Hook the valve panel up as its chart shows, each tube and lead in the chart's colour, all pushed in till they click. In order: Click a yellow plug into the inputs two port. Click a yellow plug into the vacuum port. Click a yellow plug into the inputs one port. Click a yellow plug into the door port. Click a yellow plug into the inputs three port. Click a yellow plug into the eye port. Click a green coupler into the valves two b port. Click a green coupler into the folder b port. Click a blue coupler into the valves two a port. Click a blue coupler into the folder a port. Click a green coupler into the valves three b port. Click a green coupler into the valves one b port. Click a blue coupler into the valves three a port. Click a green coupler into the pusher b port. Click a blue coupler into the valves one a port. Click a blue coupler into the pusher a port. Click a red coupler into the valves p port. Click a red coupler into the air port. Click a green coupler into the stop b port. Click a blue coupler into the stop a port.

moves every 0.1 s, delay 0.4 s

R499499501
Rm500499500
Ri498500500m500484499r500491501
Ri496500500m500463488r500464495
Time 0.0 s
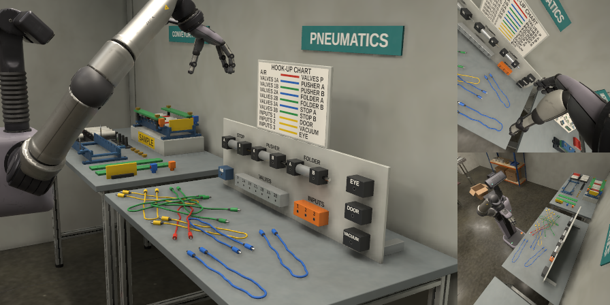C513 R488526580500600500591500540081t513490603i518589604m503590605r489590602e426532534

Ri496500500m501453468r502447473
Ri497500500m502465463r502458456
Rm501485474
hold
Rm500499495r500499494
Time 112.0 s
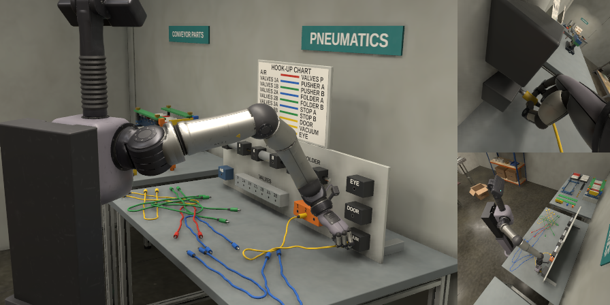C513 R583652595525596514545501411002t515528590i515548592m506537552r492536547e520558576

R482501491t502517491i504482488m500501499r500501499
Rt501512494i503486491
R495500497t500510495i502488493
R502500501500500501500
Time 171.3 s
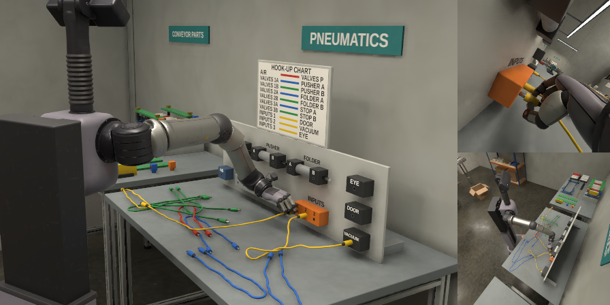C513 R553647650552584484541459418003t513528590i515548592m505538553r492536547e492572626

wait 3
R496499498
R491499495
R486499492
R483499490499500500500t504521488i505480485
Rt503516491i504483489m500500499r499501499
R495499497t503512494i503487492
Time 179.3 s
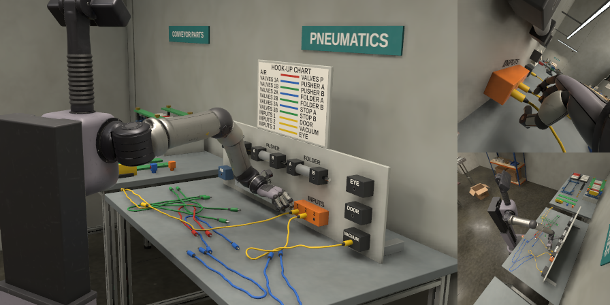C513 R547643650552584485543459419016t514520591i514559591m505537561r492534555e492565626

R453497517501478503500t501511496i502488495m500500498r500500498
R452498518501477503500t500499500i500498500m501500500r500501500
R452499518502477503500i499505503m500500501r500500501
R452499518502476503500t499493503
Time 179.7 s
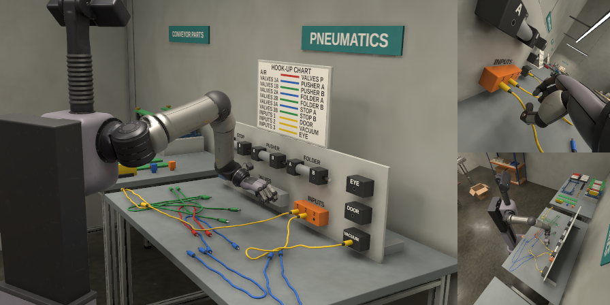C513 R532638653552585496557461427009t515524590i515555591m505536562r492534555e490553624

R452499518501476503500
R451499519501476504500i500501500
R451499519500477504500
R451500519500477504500
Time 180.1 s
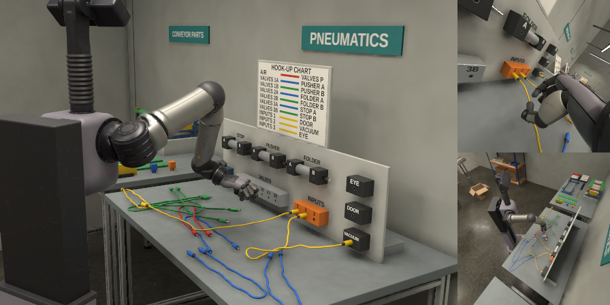C513 R516638659549587511575464445009t514524590i515555592m505536562r492534555e485548626

R451499519500477503500
R451499520500476503500
R452499520500476503500
R452500520499476504500
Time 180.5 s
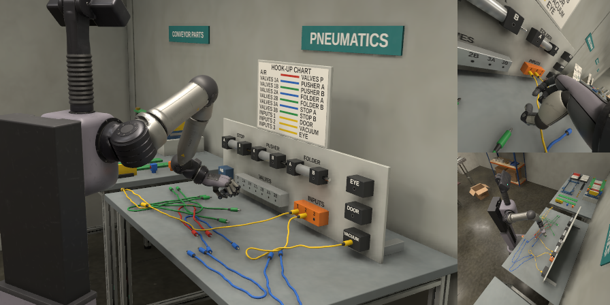C513 R499638666540588524589468468011t514523591i515556592m505536562r492534555e480544629

R452499519499476504500
R452499520499476504500
R451499520499476503500
R452500520499477503500
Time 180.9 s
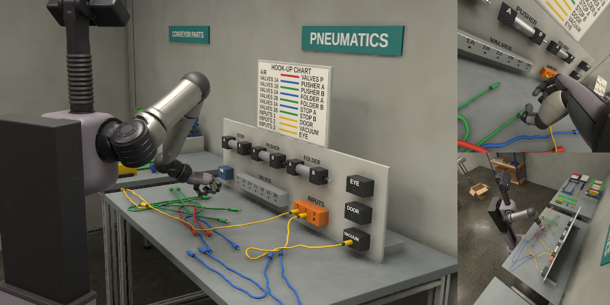C513 R483638674529590533596472494011t514523591i515556592m505536562r492534555e474543632

R452500520498477503500
R452500520498476503500
R453500520498476503500
R453501520498476503500
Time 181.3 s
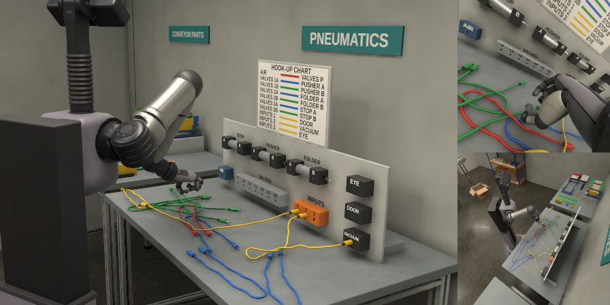C513 R466638681515591538594475522011t514523591i515556592m505536562r492534555e469541635

R454502520498476502500
R454502520497476502500
R456504519497477502500
R458506518497478502500
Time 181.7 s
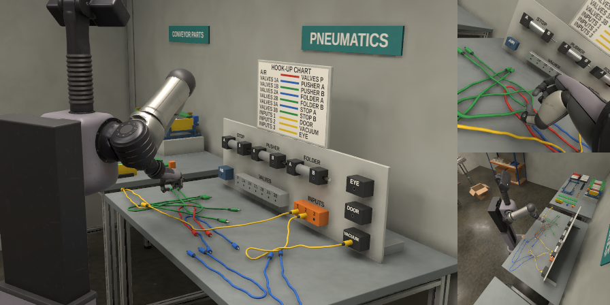C513 R449638688501592538585479548011t514523591i515556592m505536562r492534555e464541637

R466514515498479502500
R476520511498482501500
R487523506498487501500
R494519502499491501500
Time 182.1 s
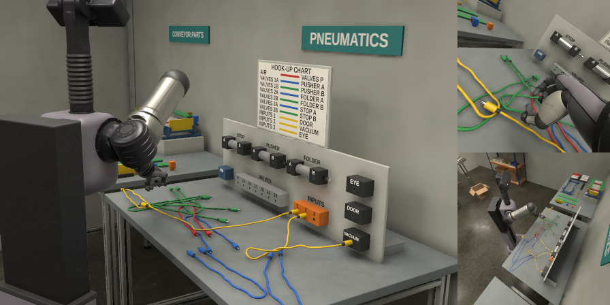C513 R434639694489594533570483570011t514523591i515556592m505536562r492534555e459543640

R498512500
hold
hold
hold
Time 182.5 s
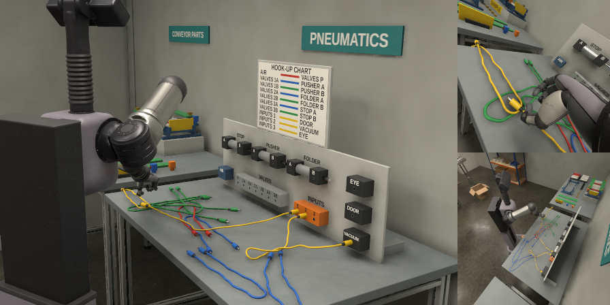C513 R427646697482594528556486582011t514523591i515556592m505536562r492534555e458548643

hold
hold
R500500500
hold
R501500500
hold
R500500499
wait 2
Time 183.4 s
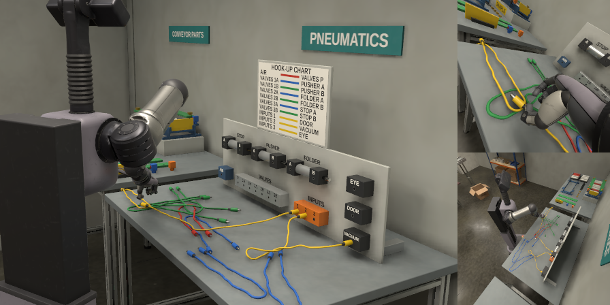C513 R427648697481594528555486582011t514523591i515556592m505536562r492534555e459549643

R499501501500502502500t500498500i499502500
R498504504500504505500
R497508507500507510500i500502500
R497512510500509513500
R497514510500510514500
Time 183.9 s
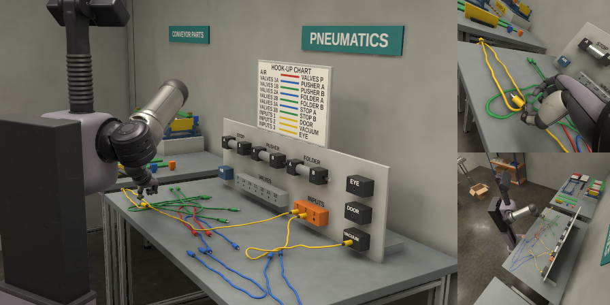C513 R428648697481594528555486582011t514523591i514556592m505536562r492534555e459549643

R497516509500509513500
R497516505500506509500
R498517502
R499514500500502502500
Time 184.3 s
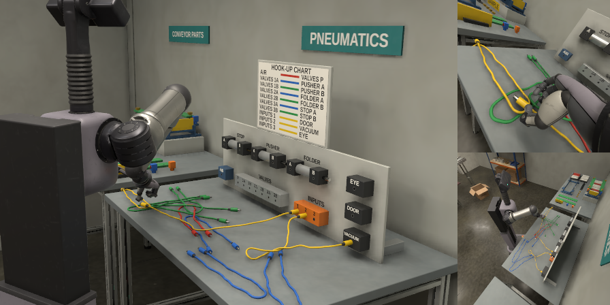C513 R426652700472591530564494577014t514521591i514558592m505536562r492534555e462555644

R499512500
hold
hold
hold
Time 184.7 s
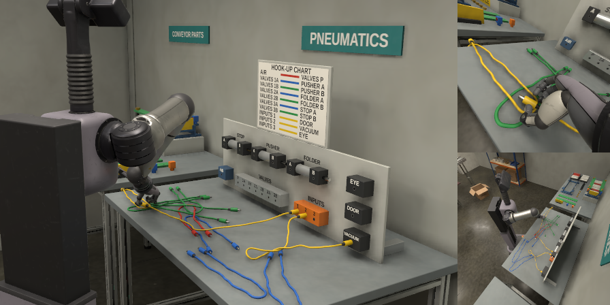C513 R426657702466589532568500573014t514521591i514558592m505536562r492534555e464561645

Rt500504500i500496500
Rt500505500i500495500
Ri500495500
R500500500i501495500
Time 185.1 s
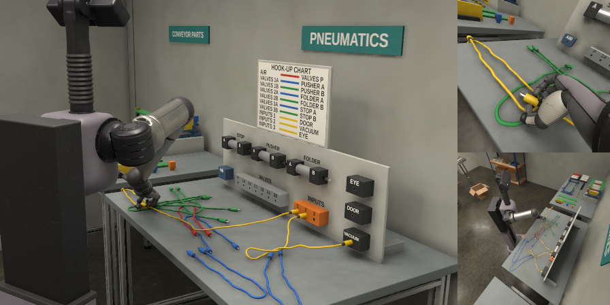C513 R426659702466588532569500572013t514521591i514558592m505536562r492534555e463563645

Ri501495500
Rt500502499i501495500
Rt500503500i500500499
Rt500504498i500495498
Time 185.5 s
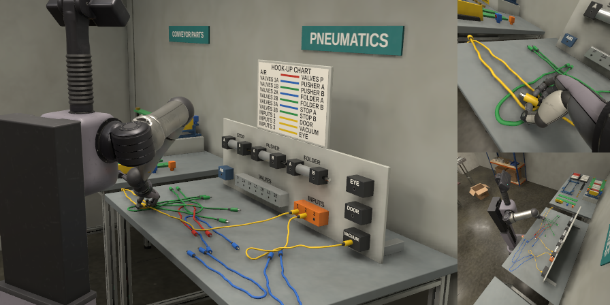C513 R426659702466588532569500573007t514525591i515553592m505536562r492534555e463563645

Rt501514493i502486492m500500498r500500498
Rt503522486i505479485m500500497
Rt504524484i505478483r500500497
Rt503524484m500500497
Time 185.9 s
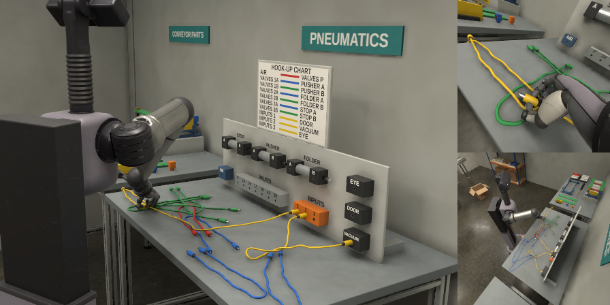C513 R426659702466588532569500573005t515526591i515550592m505536562r492534555e463563645

Rr500500498
Rt503521487i505480486m500500497r500500498
Rt502517491i504483490r500500498
Rt501512494i503487493m500500497r500500498
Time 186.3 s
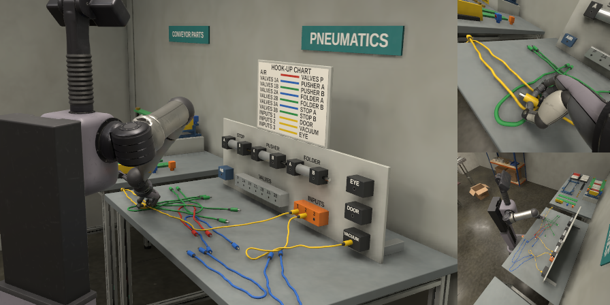C513 R426659702466588532569500572003t515527590i515548591m505537559r492534552e463563645

Rr500501498
Rm500500498r500501498
hold
Rt501514493i503486492m500501499r500501498
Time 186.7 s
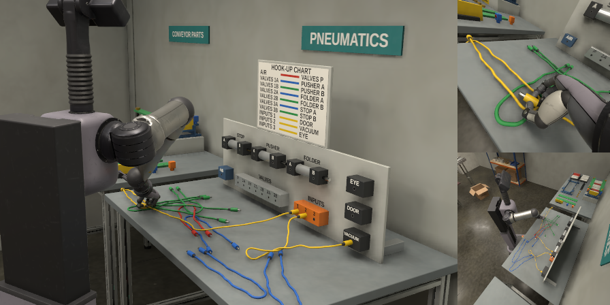C513 R426659702466588532569500573003t515527591i515549592m505537555r492534550e463563645

Ri503485491m500501499
Rt501515492r500501499
hold
Rt502516491i503484490
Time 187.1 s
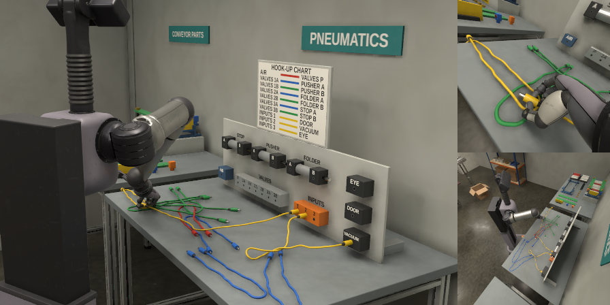C513 R426659702466588532569500573003t515527591i515548592m505537553r492535548e463563645

hold
Rt502517491
Rt502517490i503483489
Rt502518490
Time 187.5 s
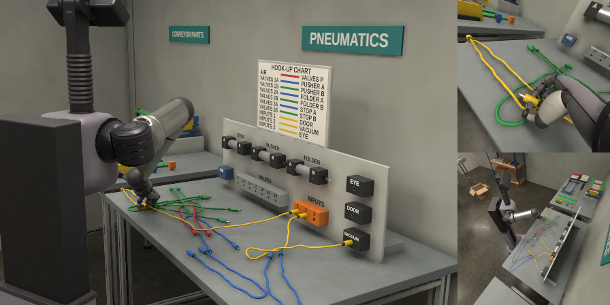C513 R426659702466588532569500572003t515527591i516548592m505538553r492536547e463563645

R500498499
R500494500
R500486499
R501477499500501500500
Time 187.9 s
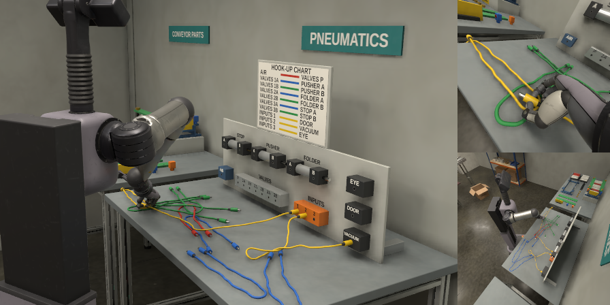C513 R426659702466588532569500573003t515527591i516548592m505538553r492536547e463563645

R502470498
R504466498500502500500e506473490
R503468497500502500500e506476490
R503474497500502500500
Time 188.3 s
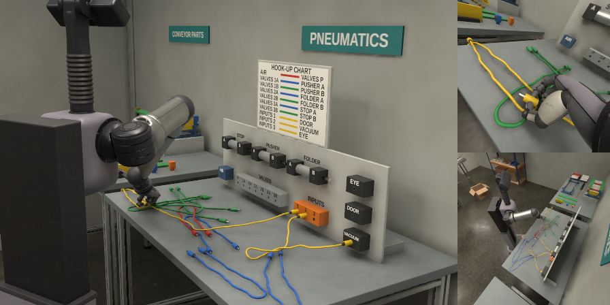C513 R426655702466588532569500572003t515527591i516548592m505538553r492536547e464560644

R501483498
R501491500500501499500
hold
R500499500
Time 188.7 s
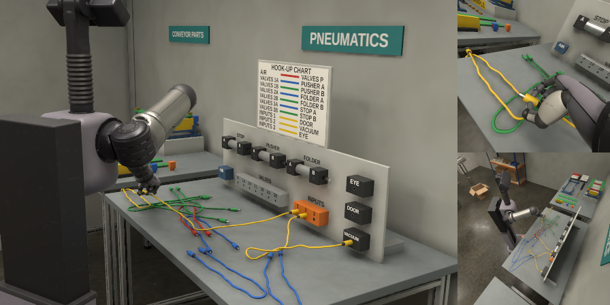C513 R427645701467588533571500571003t515527591i516548592m505538553r492536547e466551641

hold
hold
B497494500
B491482500
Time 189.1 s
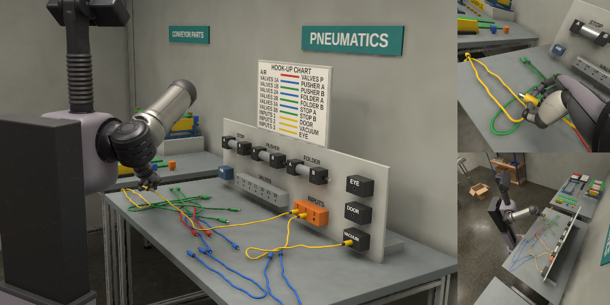C513 R428643701468589533571500570003t515527591i516548592m505538553r492536547e466549640

B485467501
B481458501
B481458500
B484468500
R497501502500500500500 B492483500
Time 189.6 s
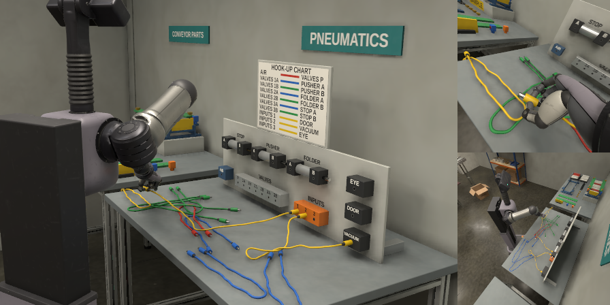C513 R430643698468589533571500570003t515527591i516548592m505538553r492536547e469549634

hold
hold
hold
hold
